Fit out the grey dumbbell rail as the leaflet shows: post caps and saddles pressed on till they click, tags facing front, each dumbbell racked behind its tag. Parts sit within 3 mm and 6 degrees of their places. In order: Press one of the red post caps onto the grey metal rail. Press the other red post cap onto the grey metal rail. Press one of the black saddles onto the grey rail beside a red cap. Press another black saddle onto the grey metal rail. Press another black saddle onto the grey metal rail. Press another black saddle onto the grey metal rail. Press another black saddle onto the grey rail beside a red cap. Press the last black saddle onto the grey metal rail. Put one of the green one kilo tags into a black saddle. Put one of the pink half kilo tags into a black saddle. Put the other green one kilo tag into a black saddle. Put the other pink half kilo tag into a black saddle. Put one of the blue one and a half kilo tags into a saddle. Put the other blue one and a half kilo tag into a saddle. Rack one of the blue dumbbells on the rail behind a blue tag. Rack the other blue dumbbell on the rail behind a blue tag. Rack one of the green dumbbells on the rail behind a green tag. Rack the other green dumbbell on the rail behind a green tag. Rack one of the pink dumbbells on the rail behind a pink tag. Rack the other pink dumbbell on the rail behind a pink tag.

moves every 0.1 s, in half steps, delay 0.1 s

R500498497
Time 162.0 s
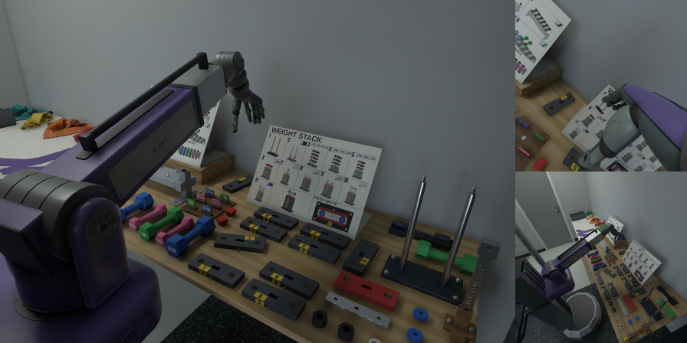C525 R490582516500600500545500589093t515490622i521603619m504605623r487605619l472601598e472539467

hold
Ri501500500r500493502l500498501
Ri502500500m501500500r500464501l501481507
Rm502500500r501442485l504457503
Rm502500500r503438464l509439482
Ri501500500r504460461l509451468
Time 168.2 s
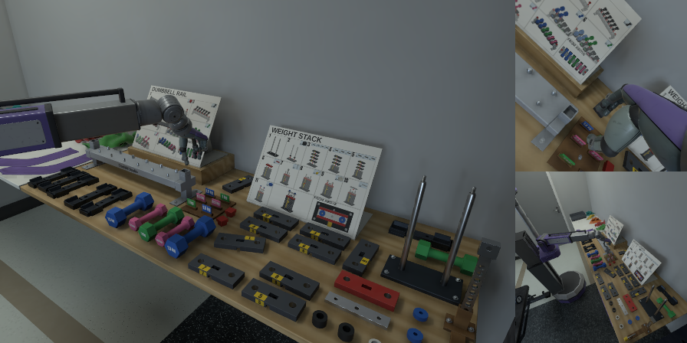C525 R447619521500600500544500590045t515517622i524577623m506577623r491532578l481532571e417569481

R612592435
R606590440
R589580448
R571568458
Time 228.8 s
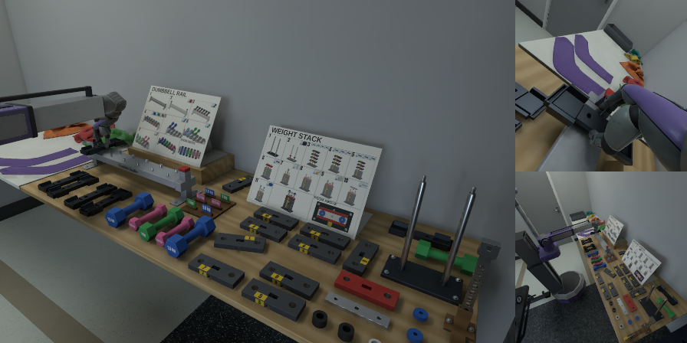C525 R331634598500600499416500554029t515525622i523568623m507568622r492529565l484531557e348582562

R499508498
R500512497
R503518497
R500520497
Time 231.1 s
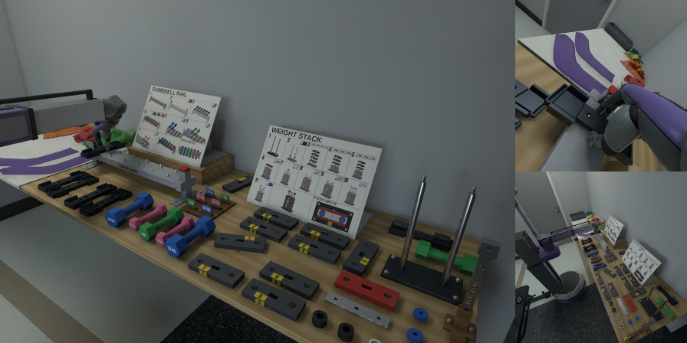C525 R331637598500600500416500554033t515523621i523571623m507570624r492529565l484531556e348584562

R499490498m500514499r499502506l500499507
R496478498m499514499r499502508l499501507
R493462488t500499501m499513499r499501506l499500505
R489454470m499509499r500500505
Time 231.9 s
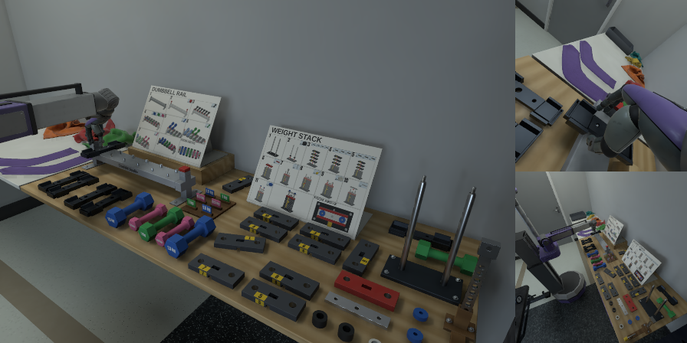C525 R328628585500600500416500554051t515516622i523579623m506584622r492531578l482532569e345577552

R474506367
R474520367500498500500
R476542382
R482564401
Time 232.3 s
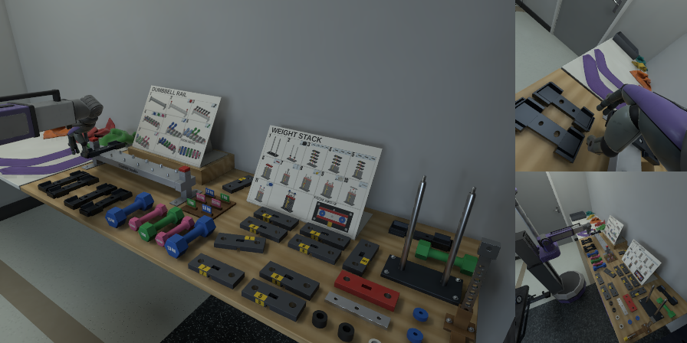C525 R322631559500600501416500554048t515516622i523579623m506580623r491531578l482532570e340578527

R487576428
R492576452
R495560475
R500540490
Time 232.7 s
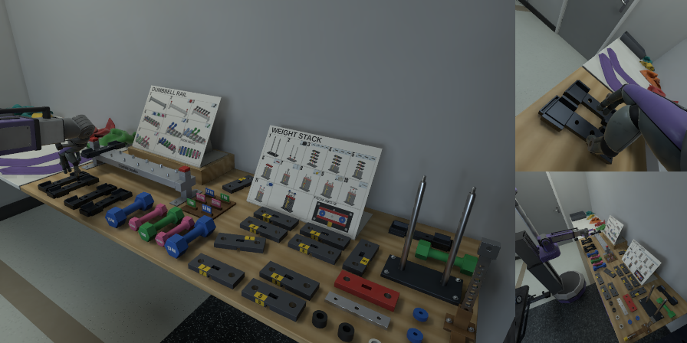C525 R320646546500600500416500553048t515516622i523579623m506579623r491531578l482532570e336589512

R500518497
hold
hold
R500498497
hold
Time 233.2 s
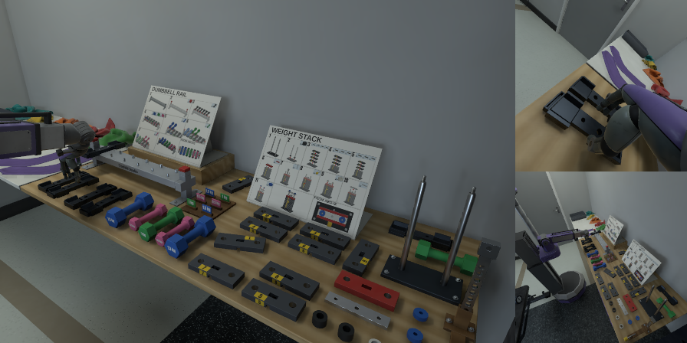C525 R320649546500600500415500553048t515516622i523579623m506579623r491531578l482532570e336594511

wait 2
R500506500
R501514502
R501522502
R502526499
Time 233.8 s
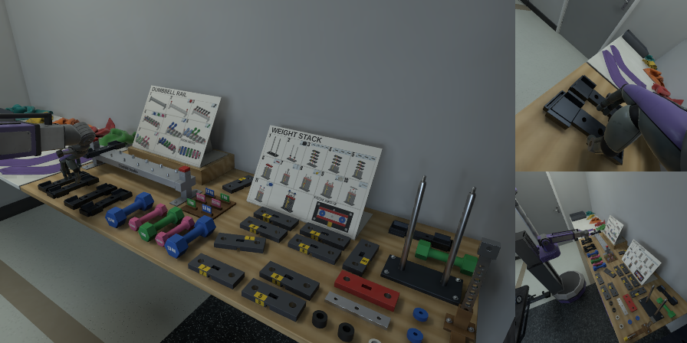C525 R320651546500600500415500553048t515516622i523579623m506579623r491531578l482532570e336595511

R500524497
R502518499
hold
hold
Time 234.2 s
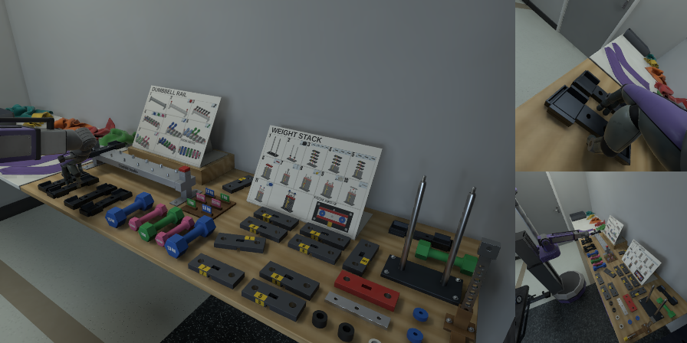C525 R320656546500600500415500553048t515516622i523579623m506579623r491531578l482532570e336599512

hold
R500500497t500499500i500499500m501498500
Rt500503500i500496500m501495500
Rt500506500i500492500m500492500
R500500500t500510500i500490500m500490500
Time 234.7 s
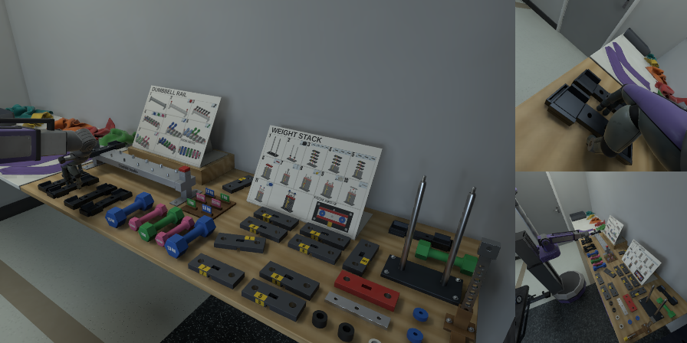C525 R320657546500600500415500553047t515516622i523578623m506578623r491531578l482532570e336600512

Rt500509500i500489500m500489500
Rt500509500i500493500m500495500
Rt501503498i500497499m500498499
Rt502513495i499493498m499495497r500499497l501499498
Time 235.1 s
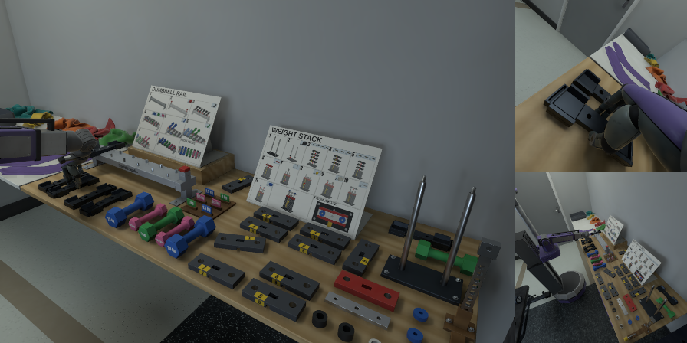C525 R320657546500600500415500553031t515523623i524568624m507568624r491531578l482532570e336600512

Rt503522492i499489497m499490496r500499496l501499496
Rt503524492i498487497m499489496l502499496
Rt502525492i498486497m500488496r500499496l502500496
Rt502524492r500499496l502500496
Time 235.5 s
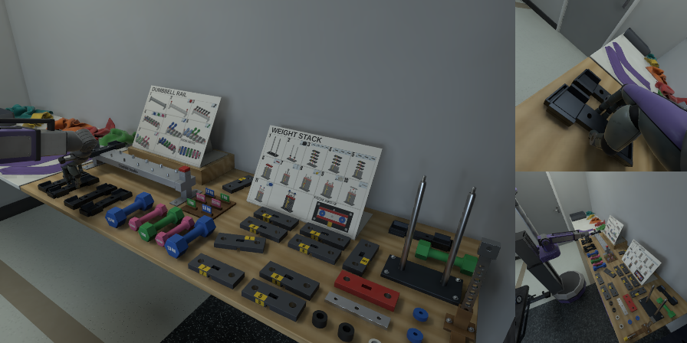C525 R320657546500600500415500553029t515524621i524568623m506568622r492531575l483531566e336600512

Rr500499496l501499496
Rr500499496l501499496
Rr500499496l500499496
hold
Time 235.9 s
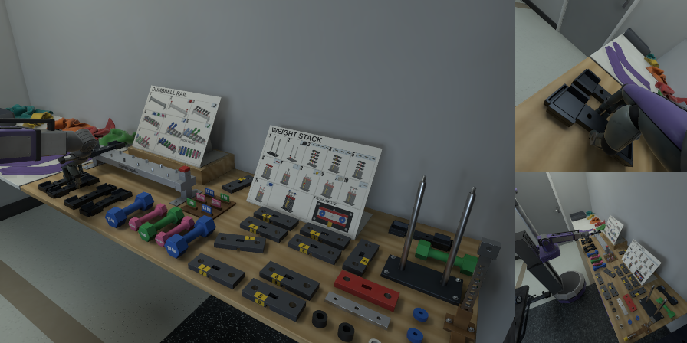C525 R320657546500600500415500553029t515524622i523568623m507568623r492529571l484530561e336600512

Rr500499496l500500498
Rr500499496l500501498
R500496497
R500488497r500500497
R502478499
R502460499
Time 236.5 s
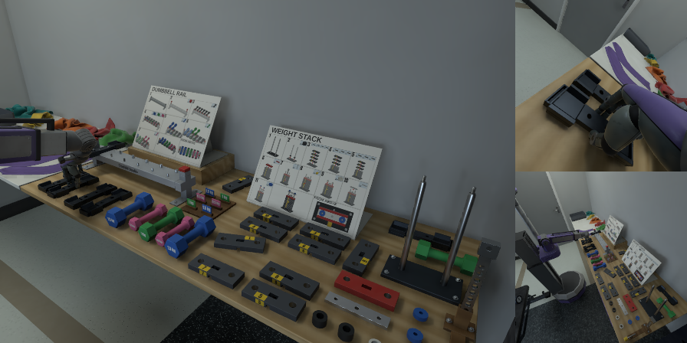C525 R320656546500600500415500553029t515524622i523568623m507568623r492528566l483531557e336599512

R502440499r500501498
R502420499
R503412503
R511414514
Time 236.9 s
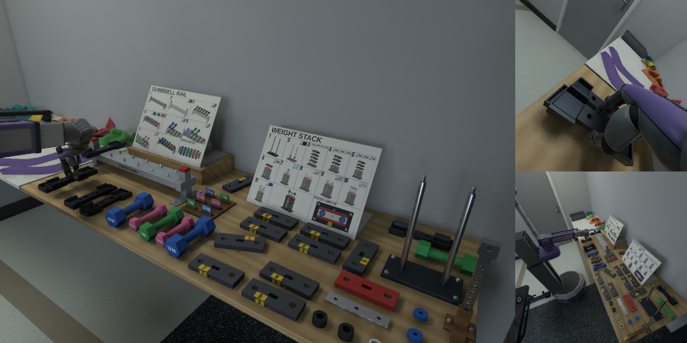C525 R320645546500600500415500553029t515524622i523568623m507568623r492529565l483531557e336590511

R521424526
R536444548
R549462566
R562480586
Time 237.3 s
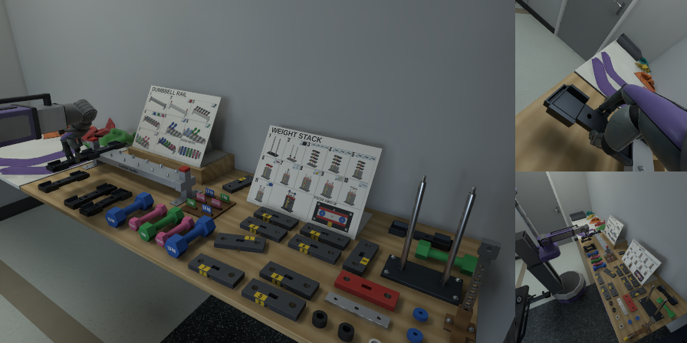C525 R324630551500600500415500553029t515524622i523568623m507568623r492529565l483531557e340578517

R571492597
R574500600
R570504595
R560508580
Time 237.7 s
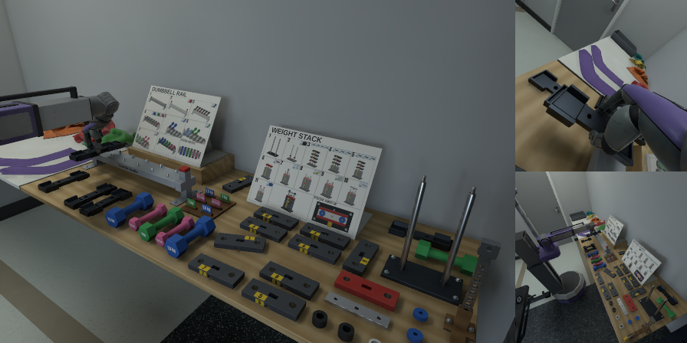C525 R337628571500600499415500553029t515524622i523568623m507568623r492529565l483531557e353576536

R549512563
R533510540
R519506523
R508500509
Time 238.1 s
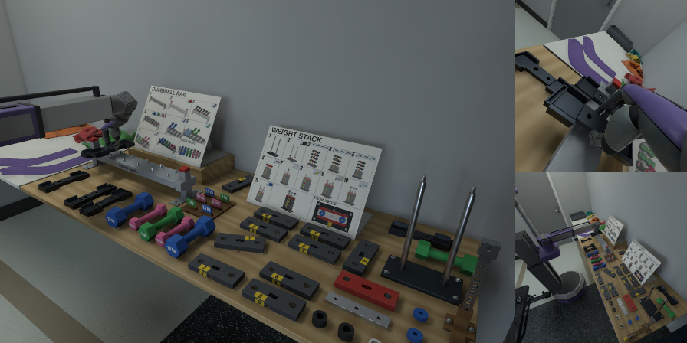C525 R348630585500600499415500553029t514524622i523568623m507568623r492529565l483531557e363579550

hold
R502498499
hold
hold
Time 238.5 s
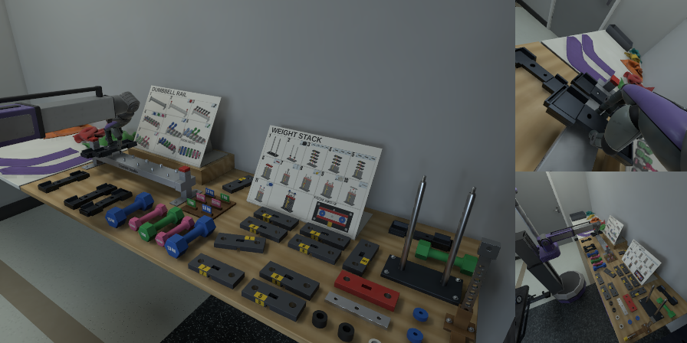C525 R349631586500600500415500553029t514524622i523568623m507568623r492529565l483531557e363579552

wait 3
R497500497501500502500
R495504497
R497506497501502502500
R500506497
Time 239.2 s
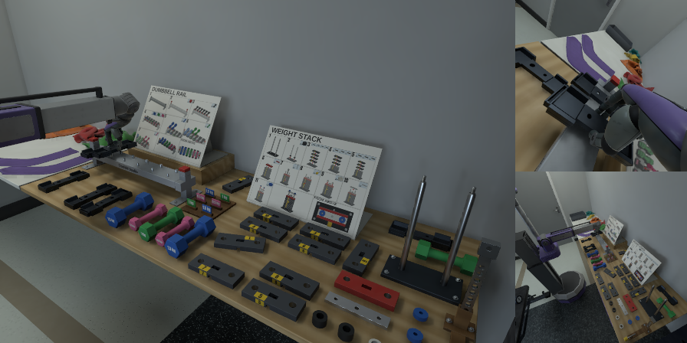C525 R348632586500600500415500553029t514524622i523568623m507568623r492529565l483531557e363580552

R502506496
R502506496
R499504498
R497504500
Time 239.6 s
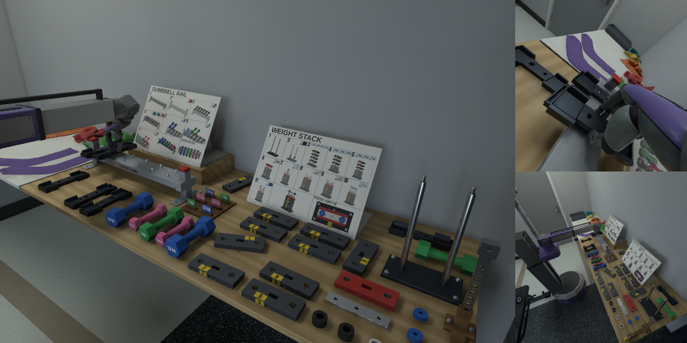C525 R348633586499600500416499554029t514524622i523568623m507568623r492529565l483531557e363582551

R497508500
R500512497
R502518496
R502520496
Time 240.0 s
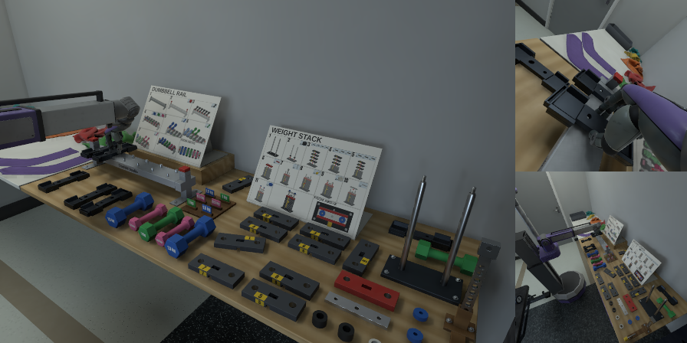C525 R348636586499600500416499554029t514524622i523568623m507568623r492529565l483531557e363584551

R500520497
R500524497
hold
R502518499
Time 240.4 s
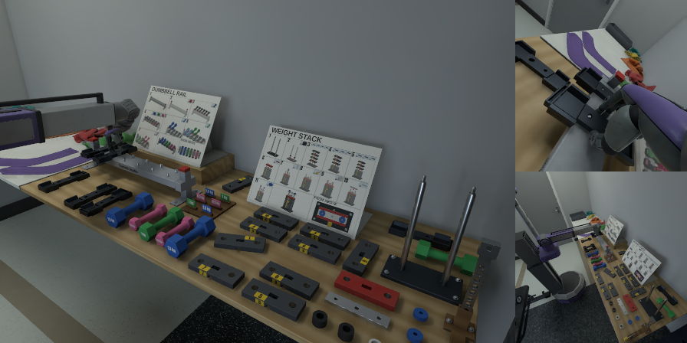C525 R348637586499600501416499554028t514524621i523567623m506568622r492529565l483531557e363585551

R502508499
R500498497
R500492497
R500488497
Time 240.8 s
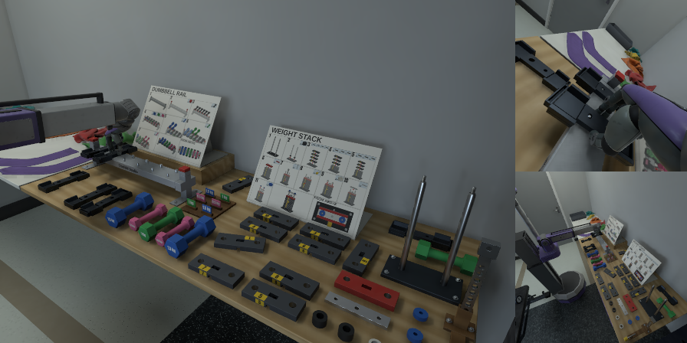C525 R348637586499600501416499554028t514524621i523568623m507568622r492529565l483531557e363585551

R500488497
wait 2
R500494497t501512497i499493499m500493498
R500496497t500500499i500499500m500500499r500500501
R500496497t500499500i500501500m500501500r500500499
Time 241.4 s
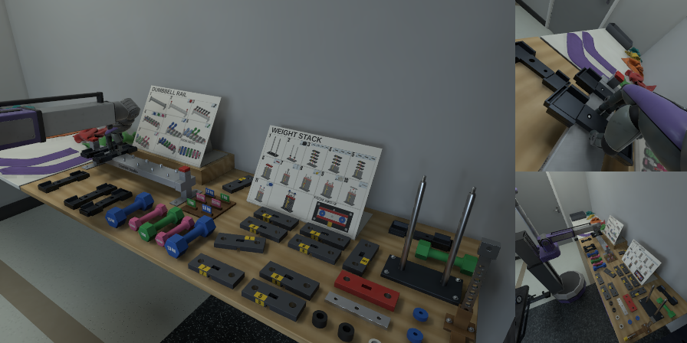C525 R348637586499600500416499554029t514524622i523568623m507568623r492529565l483531557e363584551

Rr500500499
Rt501500500i500501500m500501500r500500499
Rt500499500i500501500m500501500
Rt500496500i500505500m500505500r500500501
Rt500493500i500509499m500508500r500500503l500500502
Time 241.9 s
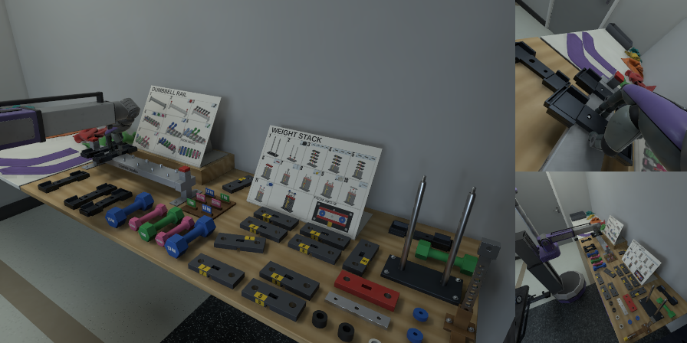C525 R348636586499600500416499554033t514522622i523570623m507570623r492529565l483531557e363584551

R497492497t501494500m500508500r499501509l499500509
R496482495t501497500l499500506
R484468487i500502500l500501509
R470454476r500502505l500502507
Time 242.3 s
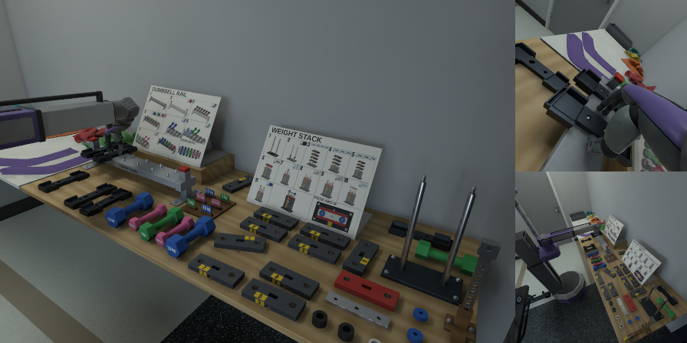C525 R348635586499600500416499554048t515516622i523579623m507579623r492529572l482531563e363583551

R449456459
R431468448l500501503
R413484434l500500502
R398494426
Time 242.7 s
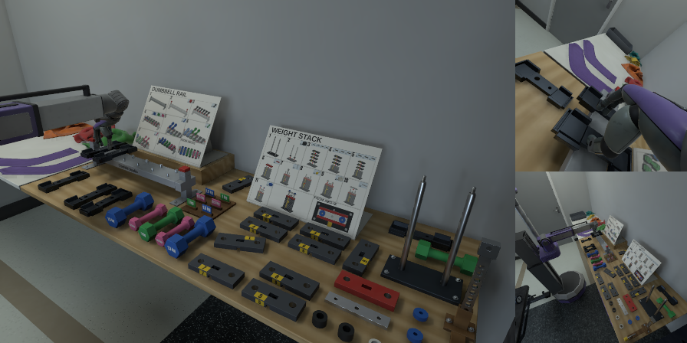C525 R338628579500600501416499554048t515516622i523579623m507579623r492531578l482532569e354576544

R394512421
R397528424499498498500
R409550432
R427568446
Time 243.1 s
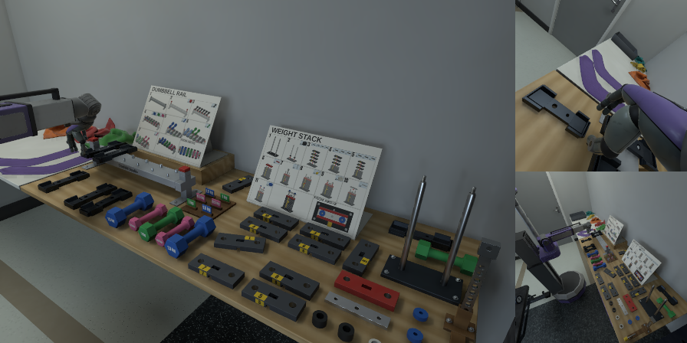C525 R317630564500600501416500554048t515516622i523579623m507579623r492531578l482532570e335578528

R450576461
R467572472
R483556485
R495538494
